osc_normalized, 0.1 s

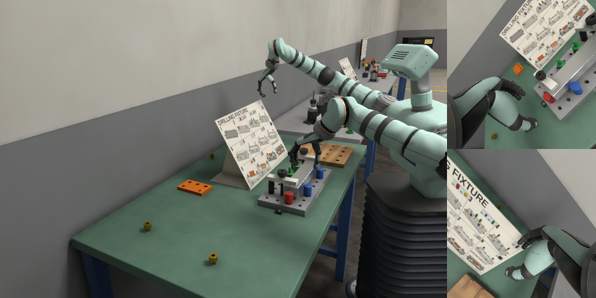R 584 -349 306, -30 16 -94, 83 -45 -34, 48, tips 13 9 104, 20 70 105, 6 70 105. L 522 228 193, 0 0 -100, -87 50 0, 49, tips 13 -9 104, 20 -70 105, 6 -70 105. Base. Camera 719 1159 589, 5 -94 -34, -100 -4 -4

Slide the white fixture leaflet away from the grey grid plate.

[0.001, 0.004, 0.001, 0.000, 0.000, 0.000, -0.19, 0.000, 0.000, 0.000, 0.000, 0.000, 0.000, 0.000, 0.000, 0.000, 0.001, 0.003, -0.001, 0.000, 0.000, 0.000, -0.21, 0.000, 0.000, 0.000, 0.000, 0.000, 0.000, 0.000, 0.000, 0.000, 0.000, 0.000, 0.000]
